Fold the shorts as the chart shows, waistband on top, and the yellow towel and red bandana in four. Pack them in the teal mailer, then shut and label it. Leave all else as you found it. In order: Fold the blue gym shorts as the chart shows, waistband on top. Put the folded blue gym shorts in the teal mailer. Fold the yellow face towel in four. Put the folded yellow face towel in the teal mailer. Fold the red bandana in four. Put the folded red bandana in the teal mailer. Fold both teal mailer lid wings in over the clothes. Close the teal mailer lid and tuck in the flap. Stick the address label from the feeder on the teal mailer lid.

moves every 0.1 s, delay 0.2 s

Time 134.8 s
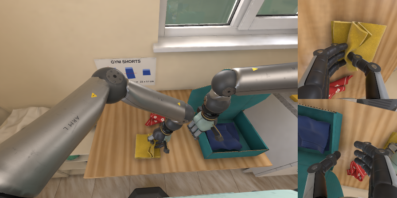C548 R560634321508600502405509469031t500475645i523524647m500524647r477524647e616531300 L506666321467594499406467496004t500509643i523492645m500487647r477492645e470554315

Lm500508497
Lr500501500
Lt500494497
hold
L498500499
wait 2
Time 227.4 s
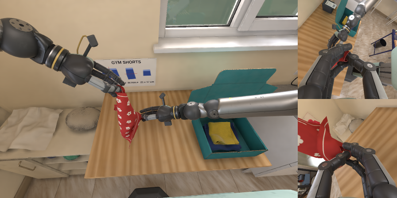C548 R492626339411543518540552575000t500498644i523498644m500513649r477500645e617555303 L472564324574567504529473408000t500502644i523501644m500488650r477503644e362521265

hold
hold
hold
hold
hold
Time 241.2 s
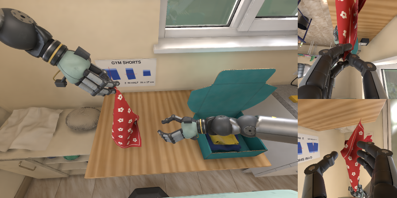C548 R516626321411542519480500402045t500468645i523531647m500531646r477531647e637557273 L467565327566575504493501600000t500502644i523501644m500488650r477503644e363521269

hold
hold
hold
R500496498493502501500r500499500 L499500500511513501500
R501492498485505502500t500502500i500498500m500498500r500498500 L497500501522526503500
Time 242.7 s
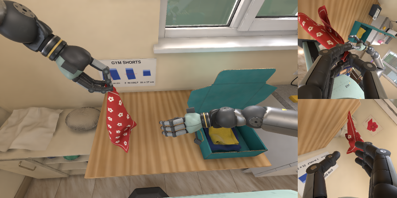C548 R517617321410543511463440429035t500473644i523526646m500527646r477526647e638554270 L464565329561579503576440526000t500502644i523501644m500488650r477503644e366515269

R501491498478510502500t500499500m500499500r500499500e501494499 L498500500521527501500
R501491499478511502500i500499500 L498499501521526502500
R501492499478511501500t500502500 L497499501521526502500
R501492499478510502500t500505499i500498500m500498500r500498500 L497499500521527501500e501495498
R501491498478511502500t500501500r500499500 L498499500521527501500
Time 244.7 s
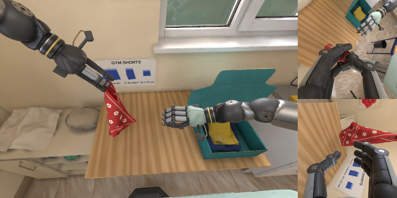C548 R518609320412545511455411506031t500475644i523523646m500524646r477523647e639552267 L462565331561579504551464422000t500502644i523501644m500488650r477503644e367512268

hold
hold
hold
hold
hold
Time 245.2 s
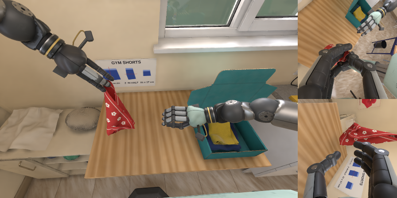C548 R518609320412545511455411505031t500475644i523523646m500524646r477523647e639552267 L462565331561579504551464422000t500502644i523501644m500488650r477503644e367512268

hold
hold
hold
hold
hold
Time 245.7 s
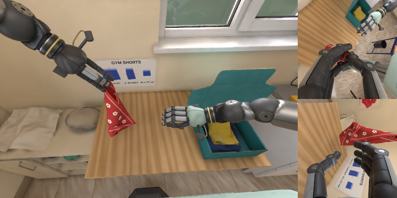C548 R518609320412545511455411505031t500475644i523523646m500524646r477523647e639552267 L462565331561579504551464422000t500502644i523501644m500488650r477503644e367512268

hold
hold
hold
hold
hold
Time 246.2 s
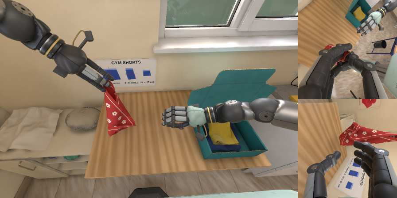C548 R518609320412545511455411505031t500475644i523523646m500524646r477523647e639552267 L462565331561579504551464422000t500502644i523501644m500488650r477503644e367512268

hold
hold
hold
hold
hold
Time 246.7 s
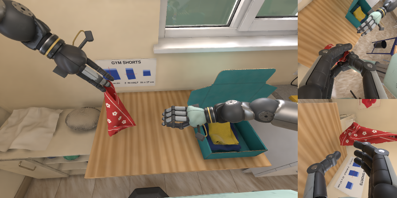C548 R518609320412545511455411505031t500475644i523523646m500524646r477523647e639552267 L462565331561579504551464422000t500502644i523501644m500488650r477503644e367512268

hold
hold
hold
hold
hold
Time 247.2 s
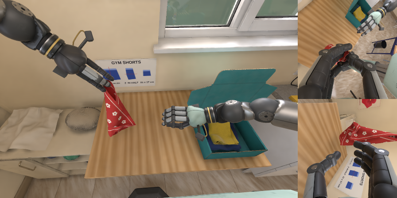C548 R518609320412545511455411505031t500475644i523523646m500524646r477523647e639552267 L462565331561579504551464422000t500502644i523501644m500488650r477503644e367512268

hold
hold
hold
hold
hold
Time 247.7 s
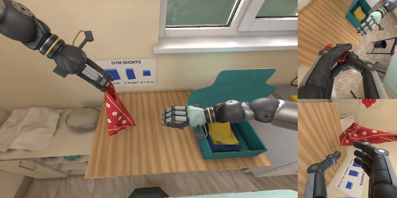C548 R518609320412545511455411505031t500475644i523523646m500524646r477523647e639552267 L462565331561579504551464422000t500502644i523501644m500488650r477503644e367512268

hold
hold
hold
hold
hold
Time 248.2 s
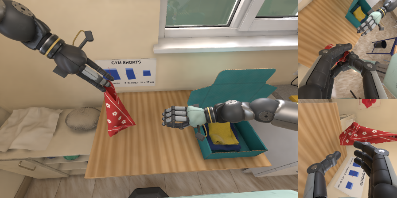C548 R518609320412545511455411505031t500475644i523523646m500524646r477523647e639552267 L462565331561579504551464422000t500502644i523501644m500488650r477503644e367512268

hold
hold
hold
hold
hold
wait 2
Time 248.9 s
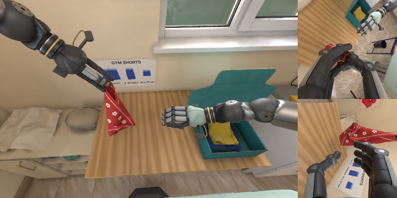C548 R518609320412545511455411505031t500475644i523523646m500524646r477523647e639552267 L462565331561579504551464422000t500502644i523501644m500488650r477503644e367512268

hold
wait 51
R487504501500501501500
R475509502500502502500
R471512503500502502500
R471512503500502501500
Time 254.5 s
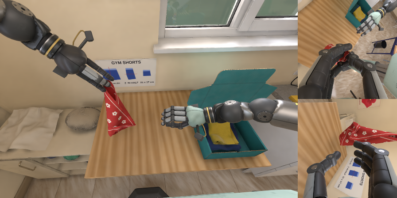C548 R516610321411545511455411506031t500475644i523523646m500524646r477523647e638552269 L462565331561579504551464422000t500502644i523501644m500488650r477503644e367512268

R471511502501503501500
R471510502501503502500e482510530
R472510502500503502500e480509530
R473510502500502502500
R483506501
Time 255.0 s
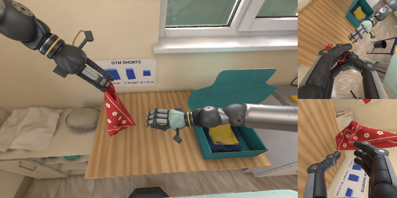C548 R500617323411542515458409507031t500475644i523523646m500524646r477523647e630557286 L462565331561579504551464422000t500502644i523501644m500488650r477503644e367512267

R495502500501501500500
hold
hold
R501499498
hold
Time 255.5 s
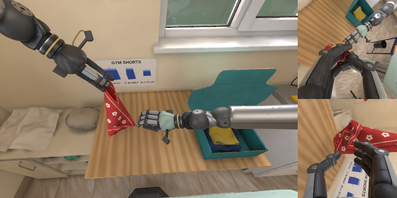C548 R493620324410541517460409508031t500475644i523523646m500524646r477523647e625560293 L462565331561579504551464422000t500502644i523501644m500488650r477503644e367512267

hold
L500500499
hold
hold
hold
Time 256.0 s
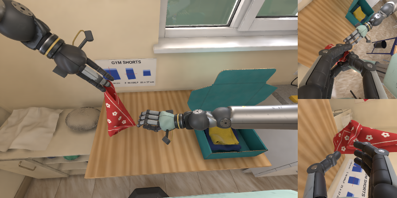C548 R493620324410541517460409508031t500475644i523523646m500524646r477523647e625560293 L462565331561579504551464422000t500502644i523501644m500488650r477503644e367512267

hold
hold
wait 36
R497502501500497505500
R494505502501494509500m500499500r500499500
R493507502502493511500t500501500m500500501
